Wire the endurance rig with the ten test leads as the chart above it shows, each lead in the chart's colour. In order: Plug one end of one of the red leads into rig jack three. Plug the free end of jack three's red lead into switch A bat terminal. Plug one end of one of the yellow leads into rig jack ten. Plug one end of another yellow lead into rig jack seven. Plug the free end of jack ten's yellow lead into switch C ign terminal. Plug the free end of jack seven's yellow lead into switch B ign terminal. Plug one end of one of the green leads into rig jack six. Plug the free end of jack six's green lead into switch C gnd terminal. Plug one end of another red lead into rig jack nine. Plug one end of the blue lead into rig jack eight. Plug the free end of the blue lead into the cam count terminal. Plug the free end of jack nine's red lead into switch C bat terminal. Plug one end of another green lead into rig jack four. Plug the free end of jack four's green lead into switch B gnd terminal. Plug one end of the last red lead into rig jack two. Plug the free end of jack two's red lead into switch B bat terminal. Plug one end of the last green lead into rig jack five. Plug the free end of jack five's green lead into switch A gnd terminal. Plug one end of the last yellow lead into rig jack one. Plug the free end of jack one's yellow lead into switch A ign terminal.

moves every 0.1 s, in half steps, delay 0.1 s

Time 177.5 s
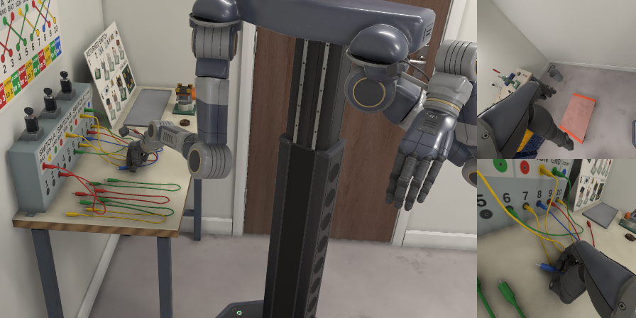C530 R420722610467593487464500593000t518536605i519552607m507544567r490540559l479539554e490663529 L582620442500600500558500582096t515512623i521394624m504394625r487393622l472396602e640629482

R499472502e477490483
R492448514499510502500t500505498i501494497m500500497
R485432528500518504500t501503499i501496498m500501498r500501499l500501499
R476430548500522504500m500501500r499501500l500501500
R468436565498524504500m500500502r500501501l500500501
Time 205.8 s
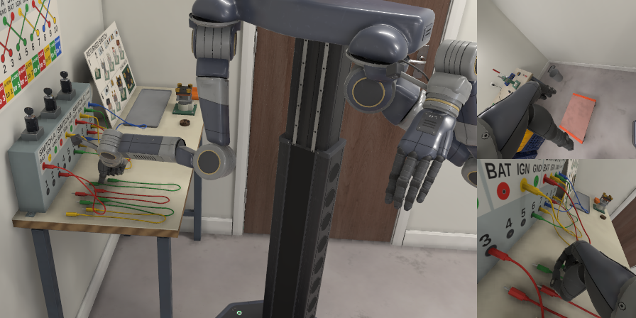C530 R405716583471596501504500600000t517540607i519551608m507544569r490541561l478540555e494663530 L582619442500600500558500582096t515512623i521394624m504394625r487393622l472396602e640629482

hold
hold
Rm500500499
Ri500498499
R495504502501504503500t500499499i500500499m500500501l501500501
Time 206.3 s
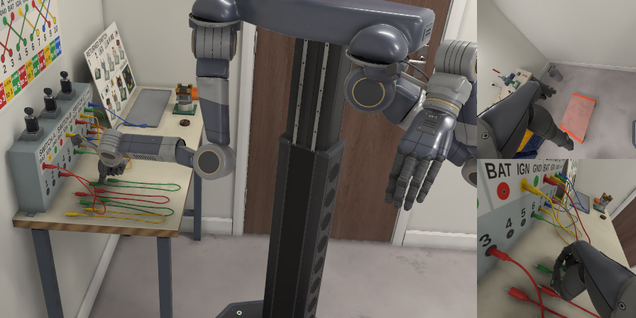C530 R405716583471596501504500600000t517540606i520552608m507544568r490541561l478540555e494663530 L582619442500600500558500582096t515512623i521394624m504394625r487393622l472396602e640629482

R488508501500510504500t500494500i499507500m500500503r500500502l500500502
R484514501499514506500t500490501i499513501m499500505r500498503
R480518504501516507500t500490502i498512501m499500505r500498503l500500502
R483518503501514507500t500494500r500500502
R491518500500512504500t500498499m500500501r500500502l500500502
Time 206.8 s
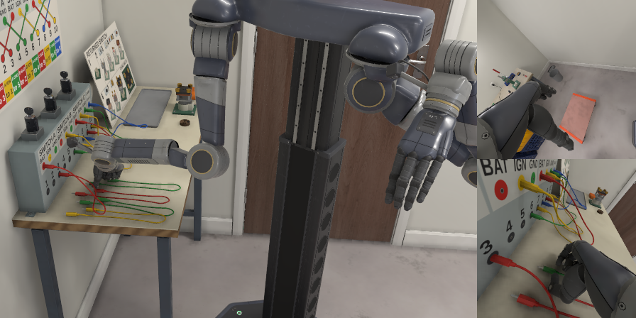C530 R401720583466594506516500599010t517529607i518565608m506544574r490540564l478540558e488663530 L581619442500600500558500582096t515512623i521394624m504394625r487393622l472396602e640629482

R497518501500508504500r500501502
R501516503
R502512501500502500500t499501500i500499499l501499501
hold
R501510503498500499500t499501500
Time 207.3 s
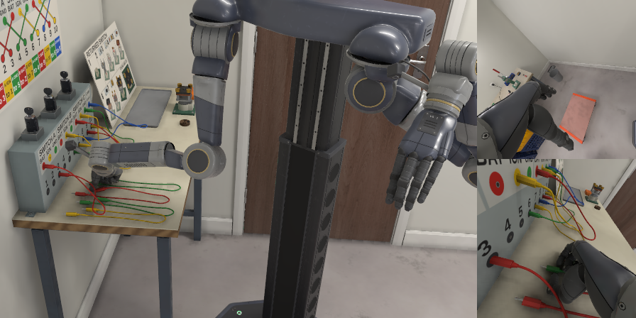C530 R400722583465593508521499598010t518529606i518565608m506544574r490540566l479539560e487663529 L582620442500600500558500582096t515512623i521394624m504394625r487393622l472396602e640629482

hold
hold
Rt498501500m501500500
Rt499502500i500499500
Rt499505500i500495500
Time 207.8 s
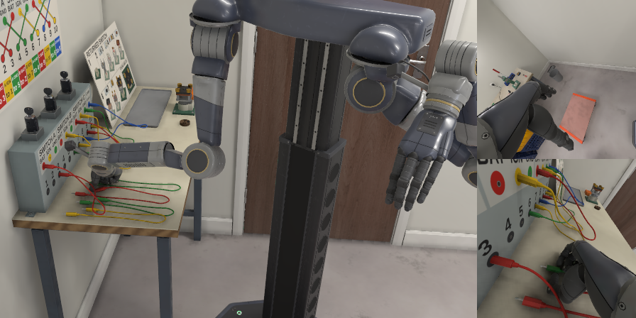C530 R400722583465593508520499598009t518530606i518564607m506544574r490540566l479539560e486663529 L582620442500600500558500582096t515512623i521394624m504394625r487393622l472396602e640629482

R503510503
Ri501495500
Ri500495500
Rt500501500i500495500
Rt500498500i500499500
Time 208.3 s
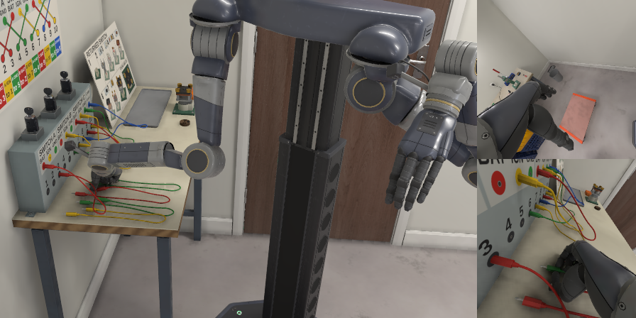C530 R400722583465593508520499598002t517534607i518558608m506544574r490540566l479539560e486663529 L582620442500600500558500582096t515512623i521394624m504394625r487393622l472396602e640629482

Rt501502499i501497499m500500499r500500499l500500499
Rt501505497i501495497m500500497r500500497l500500497
Rt501507497i501494497l501500497
Ri501494497m500500497r500500497
Rm500500497r500500497l501501498
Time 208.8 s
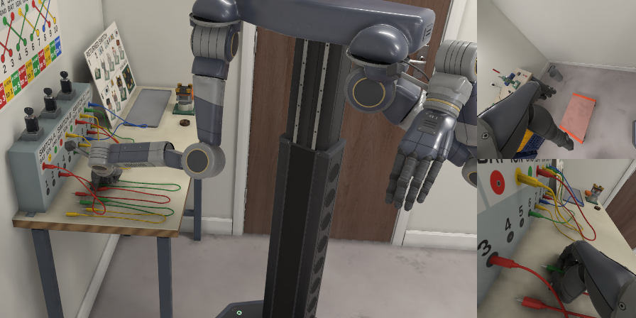C530 R400722583465593508520499598000t518535606i519556607m506544571r490540563l479539557e487663530 L582620442500600500558500582096t515512623i521394624m504394625r487393622l472396602e640629482

Rm500500497r500500497l500500498
Rm500500497r500500497l500500498
Rm500500497r500500497l500500498
hold
Rm500500497r500501498l500501498
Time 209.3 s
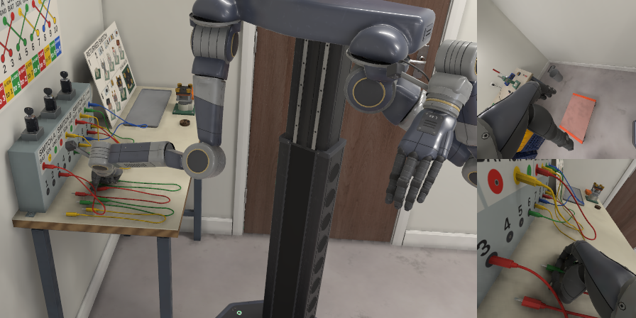C530 R400722583465593508521500598000t518535606i519556607m506544566r491540559l479540553e487663530 L582620442500600500558500582096t515512623i521394624m504394625r487393622l472396602e640629482

hold
hold
Rm500501498r499501499l500501499
hold
R501504503t500507497i501493497r499501499l500501499
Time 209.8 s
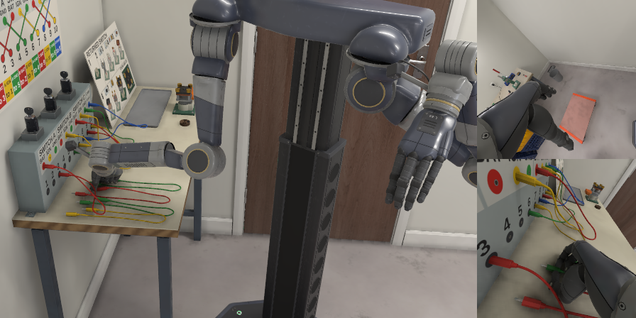C530 R400722583465593508521500598001t518535606i519556607m506545563r490541557l478541551e487663530 L582620442500600500558500582096t515512623i521394624m504394625r487393622l472396602e640629482

R501492503499496502500t500510495i501491495r500502499
R498474504499494506500i502490495
R484456515501490512500t501509496i502491496
R468450527502488514500t500506498i501494498
R454464529502486514500t500505498i499496498
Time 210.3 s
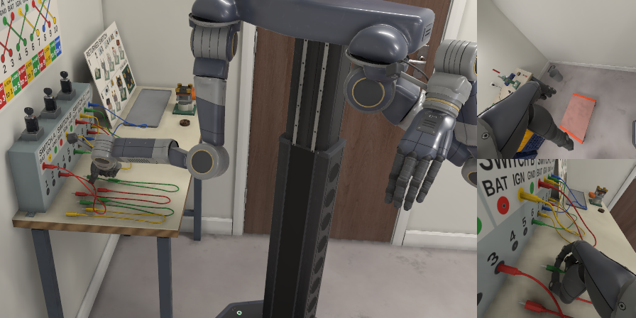C530 R396714585457590505514501599001t518535606i520556608m506545563r490543556l478542551e489664531 L582619442500600500558500582096t515512623i521394624m504394625r487393622l472396602e640629482

R447484524502486514500
R458498516502488514500t501506497i501494497
R474500508500490513500t500507496i501493496
R490500502500494509500t500507497i501494497
Rt500505498i501495498
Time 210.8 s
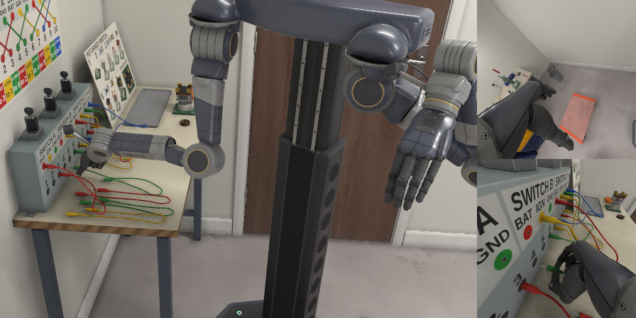C530 R387712589447585502504500600001t517534606i519556608m506545563r490543556l478542551e487665535 L581619442500600500558500582096t515512623i521394624m504394625r487393622l472396602e640629482

hold
Ri501495497
R499500502
hold
hold
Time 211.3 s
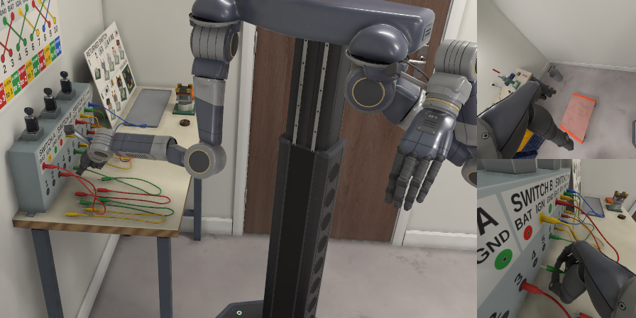C530 R387712588447585502504500600001t517534607i519556608m506545563r490543556l478542551e487665536 L581619442500600500558500582096t515512623i521394624m504394625r487393622l472396602e640629482

hold
hold
R497502501500508496500
R493502501500516491500
R491500500499520488500
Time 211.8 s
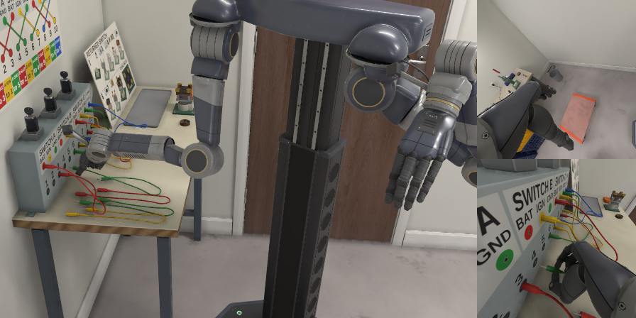C530 R386712588450586505510500600001t517534607i519556608m506545563r490543556l478542551e483664533 L582619442500600500558500582096t515512623i521394624m504394625r487393622l472396602e640629482

R491500500498520490500
R490498502
R489498504
R490500502500500500500
R490500502
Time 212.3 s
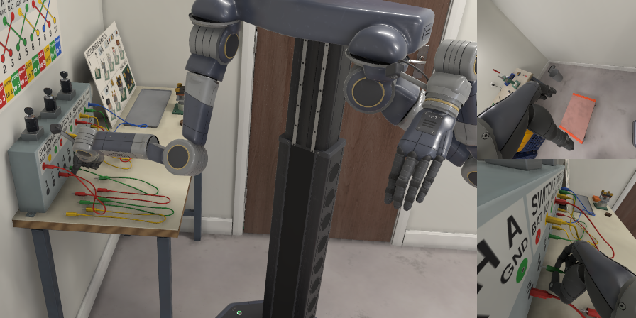C530 R383712589455589509519500598001t517534607i519556608m506545563r490543556l478542551e475661529 L582619442500600500558500582096t515512623i521394624m504394625r487393622l472396602e640629482

R492496503
R495494502
R496492500t501506497
R495492502t501507497i501494497
Rt501508496i501493496
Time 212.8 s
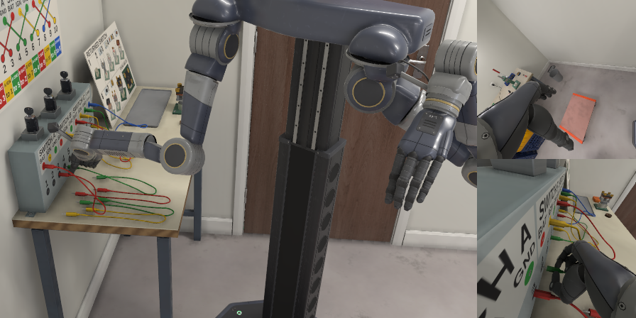C530 R382711589455589509519500598001t516534606i519556608m506545563r490543556l478542551e473660529 L582619442500600500558500582096t515512623i521394624m504394625r487393622l472396602e640629482

Rt501509495i501492495
Rt502510495i501491495
Rt502511494i502490494
Rt503512494i503489494
R497498501t503513493i503489493
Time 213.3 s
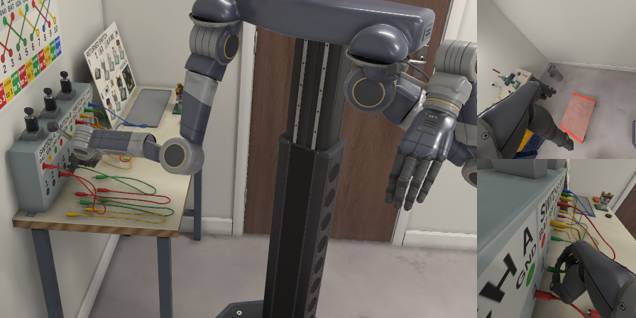C530 R382710589455589509519500598001t516535606i520556608m506545563r490543556l478542551e473660529 L582619442500600500558500582096t515512623i521394624m504394625r487393622l472396602e640629482

R496498500
R493498501
R490498502
R486500502
R488502503
